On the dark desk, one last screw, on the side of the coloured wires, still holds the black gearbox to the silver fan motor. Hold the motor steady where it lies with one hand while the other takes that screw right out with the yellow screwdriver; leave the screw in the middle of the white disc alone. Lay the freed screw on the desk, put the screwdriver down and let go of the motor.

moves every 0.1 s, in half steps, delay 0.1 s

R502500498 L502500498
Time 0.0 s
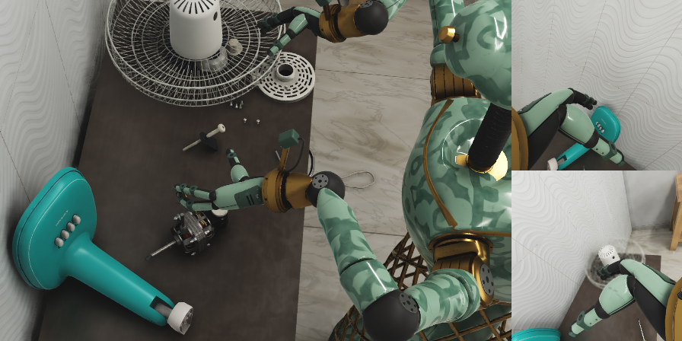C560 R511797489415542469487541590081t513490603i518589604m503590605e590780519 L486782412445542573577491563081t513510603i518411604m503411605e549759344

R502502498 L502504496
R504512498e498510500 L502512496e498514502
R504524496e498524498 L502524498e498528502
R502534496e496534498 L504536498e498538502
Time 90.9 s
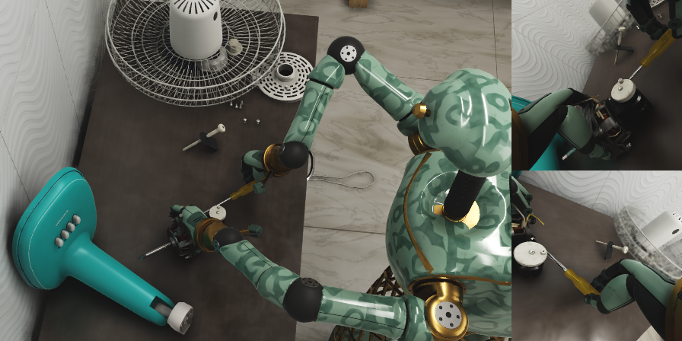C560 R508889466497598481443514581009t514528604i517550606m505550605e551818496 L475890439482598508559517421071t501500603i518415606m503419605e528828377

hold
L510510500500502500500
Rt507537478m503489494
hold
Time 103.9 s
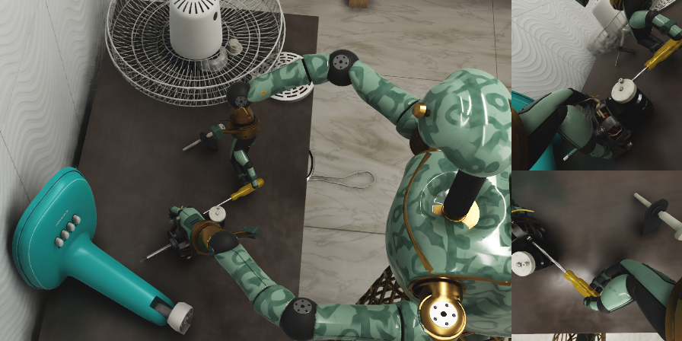C560 R507891467539544419469589534011t512526605i518548605m504549605e552836503 L475890438488599512560516422071t503500603i519415606m504419605e527838372

R504498498504502496500
R504498496506504492500
R502498496
R500498496
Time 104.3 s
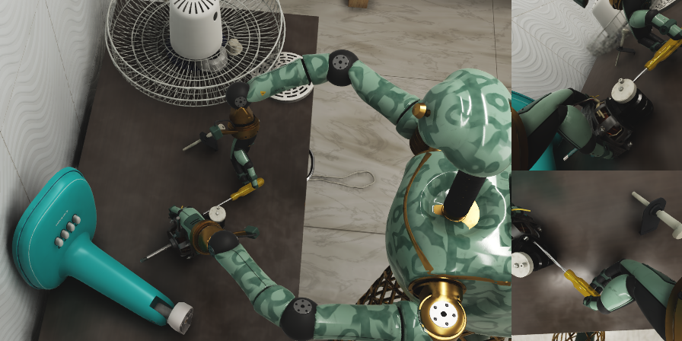C560 R507891467539545420472589536011t513526604i518549605m504549605e551836502 L475890438488599512560516422071t503500603i519415606m504419605e527838372

hold
hold
hold
R502498496
R500498494
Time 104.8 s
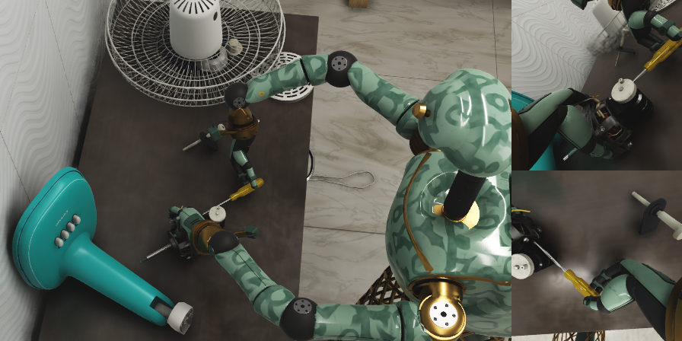C560 R506891467539545420473589537011t513526604i518549605m504549605e551836502 L475890438488599512560516422071t503500603i519415606m504419605e527838372

R498498494
R498498494
R498498494
R498500494
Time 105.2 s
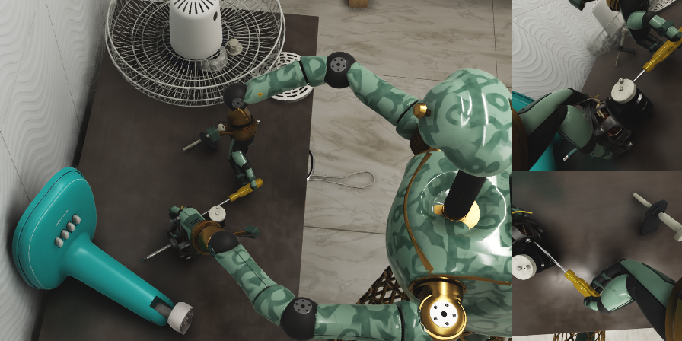C560 R506891467539545420473589537011t512526604i518549605m504549605e550836501 L475890438488599511560516422071t503500603i518415606m504419605e527838372

R498500494t505517494
hold
R498498494
hold
Rt506521492i499486494m499496498
R498498492t508533484i499478489m500491496
R496498492t509540477i499473484m500489494
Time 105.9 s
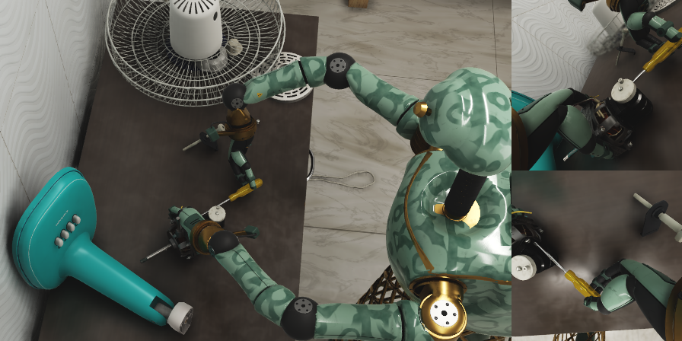C560 R506891467539545420473589537010t512526604i517549605m504549605e549836500 L475890438488599511561516422071t503500603i518415606m503419605e527838372

R496498492
R494498492t509540476i499471483m501488493
R494498492m501488494
R494498490
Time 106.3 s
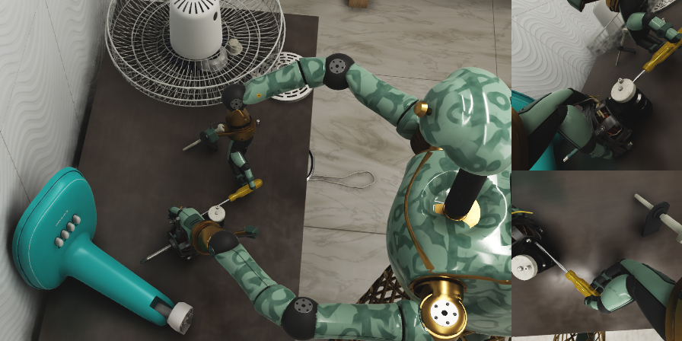C560 R505891466539545420473589537009t512527604i517548605m503549604e549836500 L475890438488599511561516422071t503500603i518415605m503419605e527838372

R494498490
hold
hold
R498498494 L510508500
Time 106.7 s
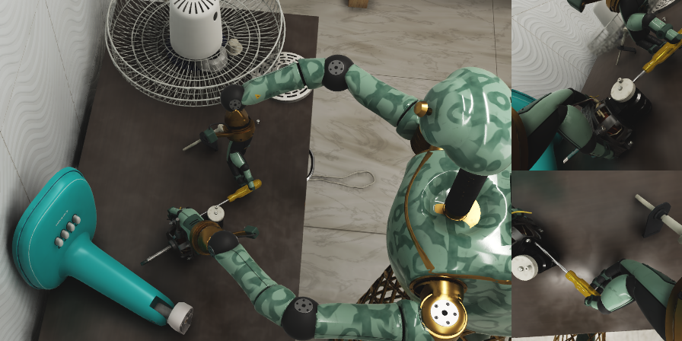C560 R505891466539545420473589537009t511527604i517548605m502549605e549836499 L475890438488599511561516423071t504500604i517415605m503419605e527838372

R500498496 L510508500502504502500
R502498496
R504498498 L508508498
R504498498
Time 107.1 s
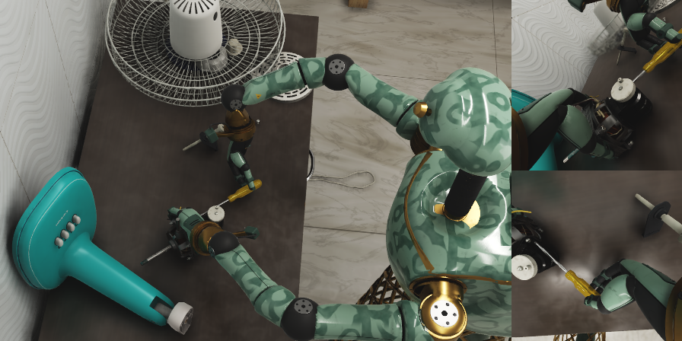C560 R505891466539545420473589537009t512527604i517548605m502549605e549836500 L475890438487599512561517423071t504501604i518415605m503419605e527838372

R506498498
R504498498
hold
L506508498
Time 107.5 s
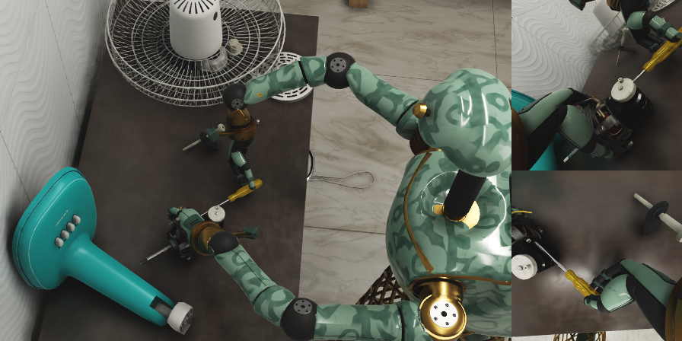C560 R506891466539545420473589537009t513527604i518548605m503548604e550836501 L475890438488599511561517422071t504501604i518415606m503419605e527838372

hold
hold
R504500500
R508500502
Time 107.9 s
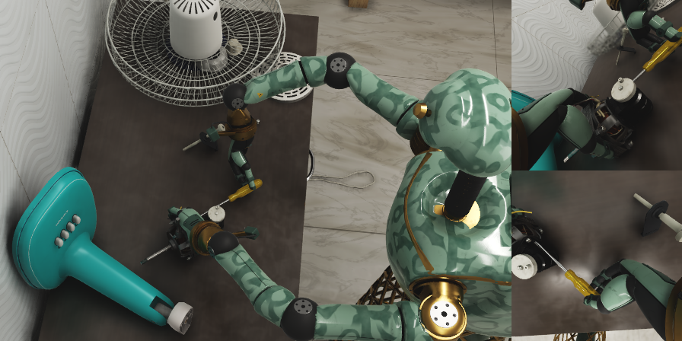C560 R506891466539545420473589537009t513527604i518548605m503548604e550836501 L475890438488599511561517422071t504501604i518415606m503419605e527838372

R508494502
R508490500
R506490498
R504490498
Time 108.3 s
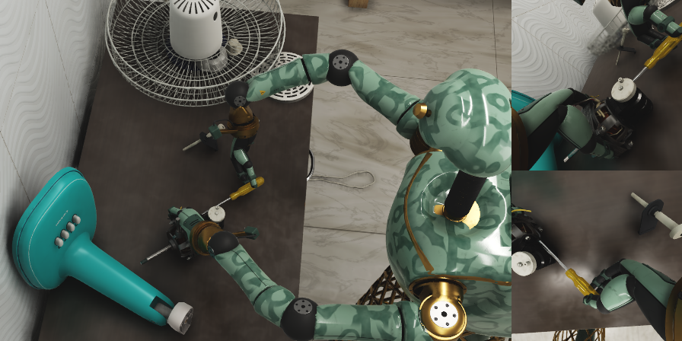C560 R507890467539545420473589537009t514527604i518548605m503548604e551835502 L475890438487599511561517422071t504501604i518415606m503419605e527838372

hold
hold
hold
R500500498498498502500
R500500500496496506500
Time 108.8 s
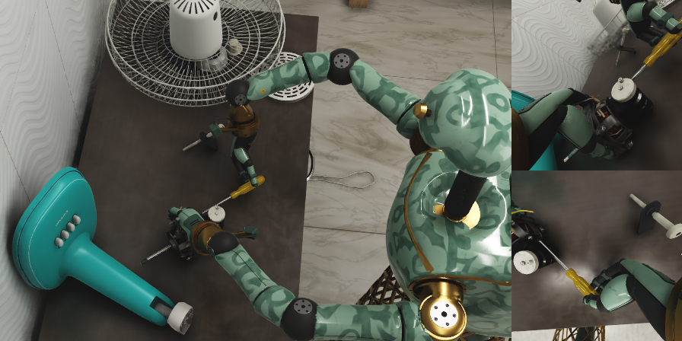C560 R507889467539545420473589537009t514527604i518548605m503548604e551834502 L475890438487599511561517422071t504501604i518415606m503419605e527838372

R502502500496496508500
R502502500496496508500
R500500500496494506500t505540476m501490495
R500500500496494506500
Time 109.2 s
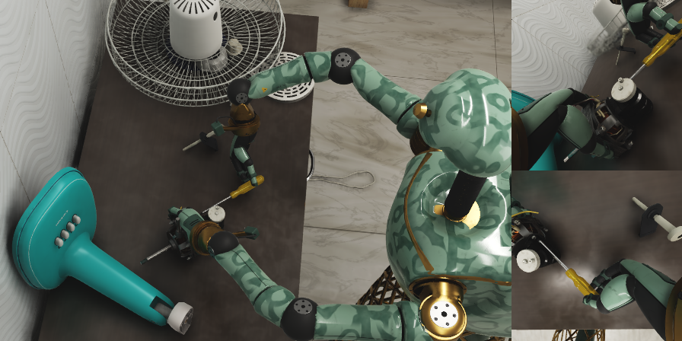C560 R507889468539544419467589533009t514527604i518548605m503548604e552835503 L475890438487599511561517422071t504501604i518415606m503419605e527838372

hold
hold
R502500496
R500500496
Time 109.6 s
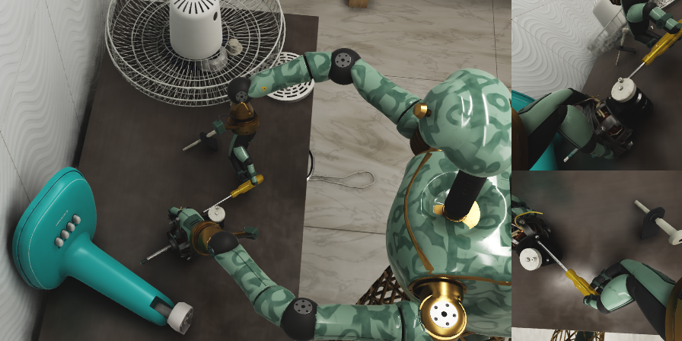C560 R506889468540544420464588530009t514527604i518548605m502548604e552836503 L475890438487599511560517422071t504501604i518415606m503419605e527838372

R500500494
R498498494
R498498494
R498500494
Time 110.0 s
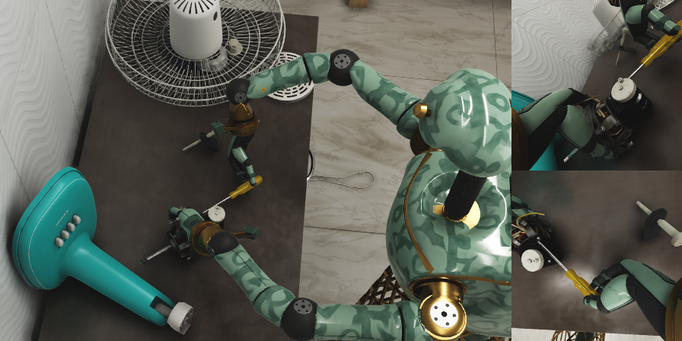C560 R506889467540544420464588530009t514527604i518548605m502548604e552836503 L475890438487599511560517422071t504501604i518415606m503419605e527838372

R498500496
R498500496
hold
hold
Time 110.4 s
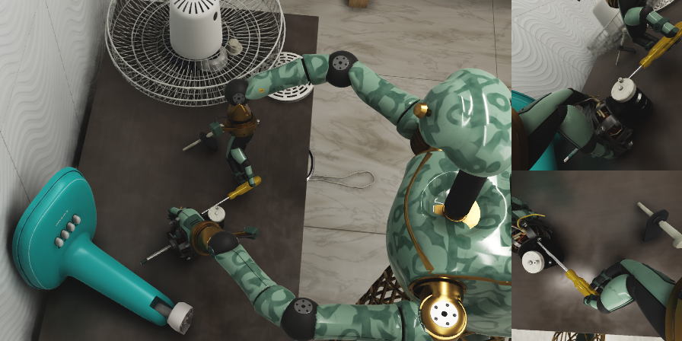C560 R505889467540544420464588530009t513527604i518548605m502548604e551836502 L475890438487599511561517422071t504501604i518415606m503419605e527838372

R502498498
R506498500
R508500500
R508502502
R506502502
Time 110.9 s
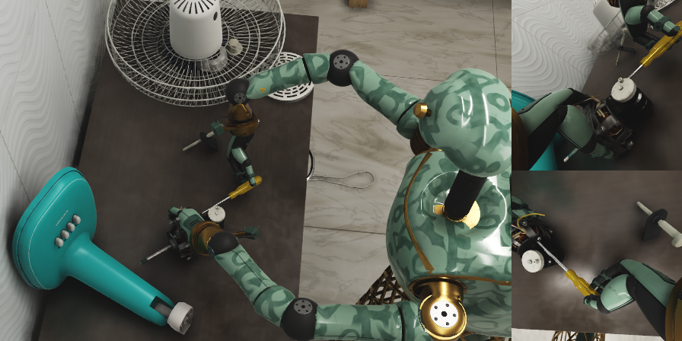C560 R506889467540544420464588530009t513527604i518548605m502548604e551836502 L475890438488599511561517422071t504501604i519415606m503419605e527838372

R504502500
R502502498t505540476m502489494
hold
hold
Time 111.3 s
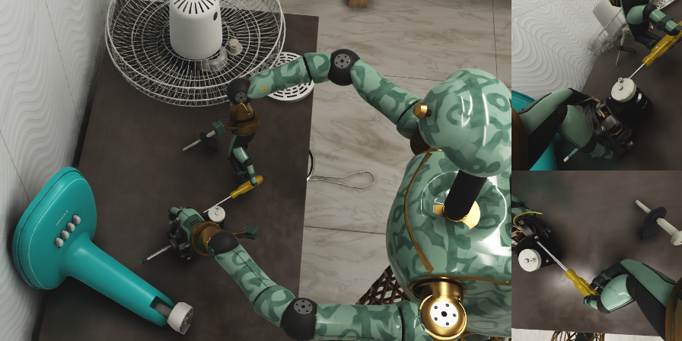C560 R506890468540544420464588530009t513527604i518548605m503548604e552836503 L475890438487599511560517422071t504501604i519415606m503419605e527838372

hold
hold
R502502500
R502506500
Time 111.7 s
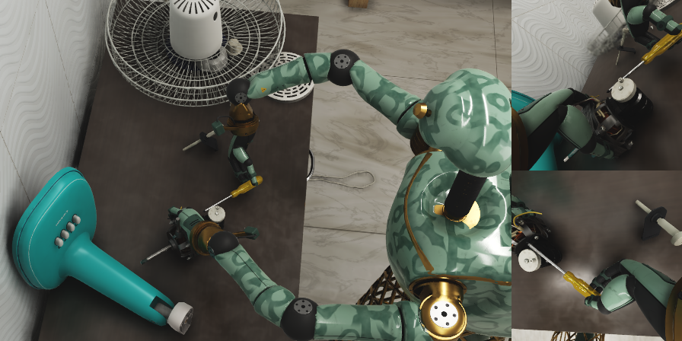C560 R506890468540544420464588530009t511527604i518548605m504549605e552836503 L475890438487599511560517422071t504501604i519415606m503419605e527838372

R500506500
R500504498
R500502496
R500502496
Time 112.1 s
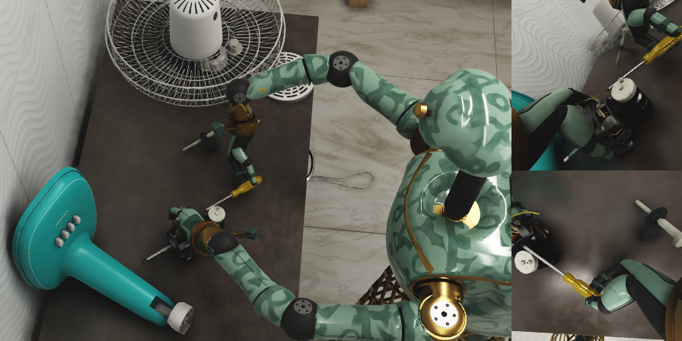C560 R506891468540544420464588530009t510527604i518548605m504550605e551837502 L475890438487599511560517422071t504501604i519415606m503419605e527838372

R498500496t510540476i498473484m500486493
R498500496
R500500496
hold
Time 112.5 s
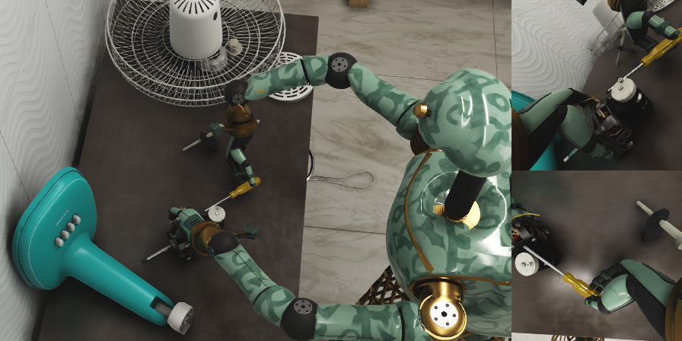C560 R505891468540544420464588530009t511527604i518548605m504550605e551837502 L475890438487599511560517422071t504501604i519415606m503419605e527838372

hold
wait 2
R504502500t509535482i498476487m501489495
R506504502t508530486i499479490m501491496
R504506502t507527489i499482492m500492497
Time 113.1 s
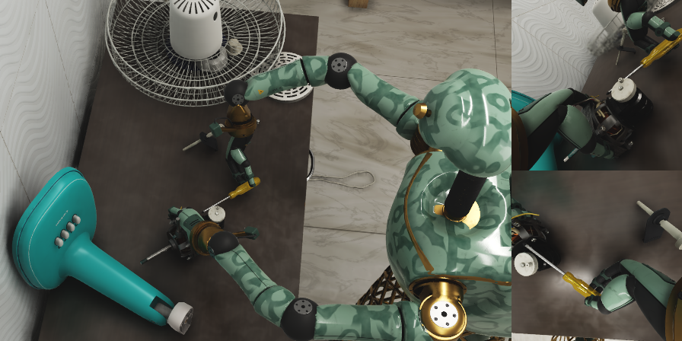C560 R505891468540544420464588530009t512527604i518548605m504550605e551837502 L475890438487599511560517422071t504501604i519415606m503419605e527838372

R502506502t506524490i499483492m499493497
R502504500t505522492i501484493m500495498
Rt502521492i503484494m500497499
Rt500519493i502484494m500498499
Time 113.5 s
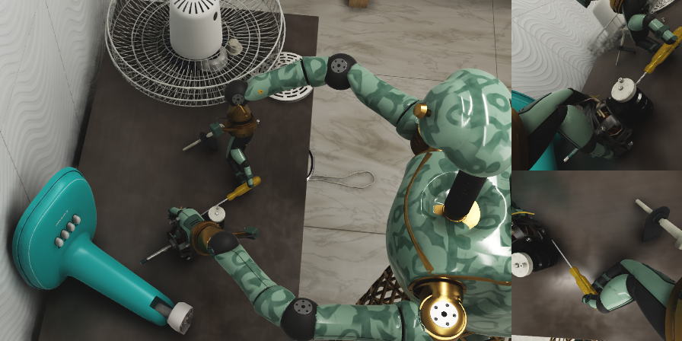C560 R505893469540544420464588530009t516527604i516550606m503547604e551838502 L475890438487599511560517422071t504501604i519415606m503419605e527838372

hold
Rt500518494
Ri500485494
hold
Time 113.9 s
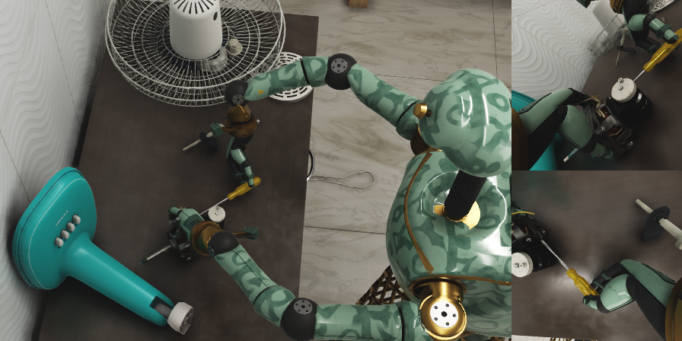C560 R505893469540544420464588530010t514526605i517549606m503549605e551838502 L475890438487599511560517422071t504501604i519415606m503419605e527838372

Rt501518494
hold
Rt502518494
Ri497487495
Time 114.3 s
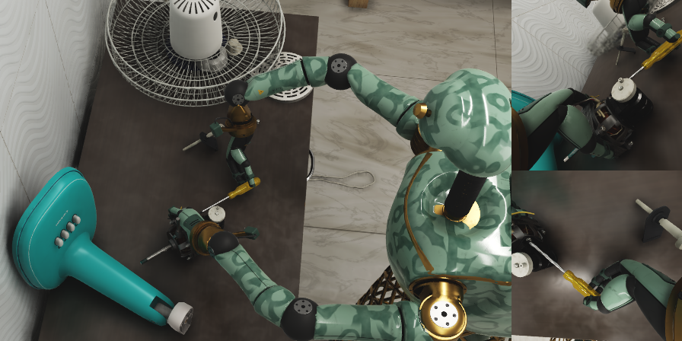C560 R505893469540544420464588530011t513526605i519548606m503549605e551838502 L475890438487599511560517422071t504501604i519415606m503419605e527838372

R504498496
R508496494
R508496494
R504496494
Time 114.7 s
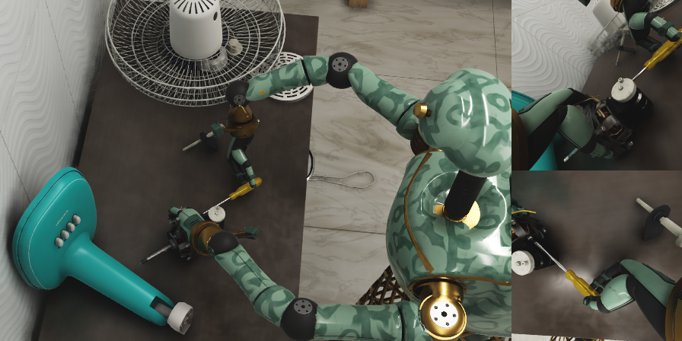C560 R506892468540544420464588530011t513526605i517549606m503549605e551838502 L475890438487599511560517422071t504501604i519415606m504419605e527838372

hold
R500498494
R496500494
R496500494
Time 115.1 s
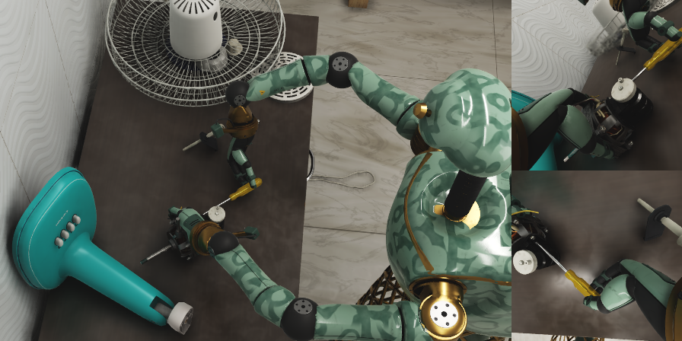C560 R505892468540544420464588530011t512526605i516549606m503549605e551837502 L475890438487599511560517422071t504501604i518415606m503419605e527838372

R496498494
hold
hold
hold
hold
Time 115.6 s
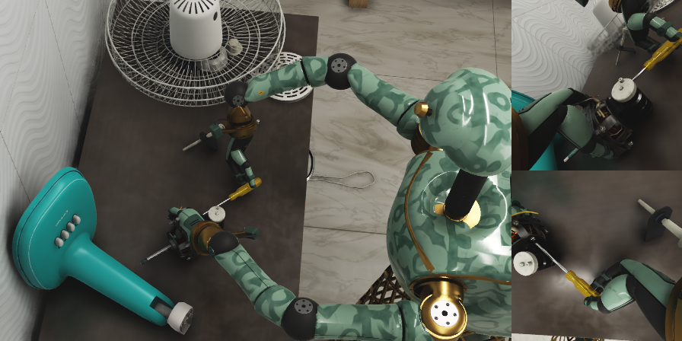C560 R505892468540544420464588530010t511526605i516549606m503549605e550838501 L475890438487599511561517422071t504501604i518415606m503419605e527838372

R498496496
R498496500
R500496500
hold
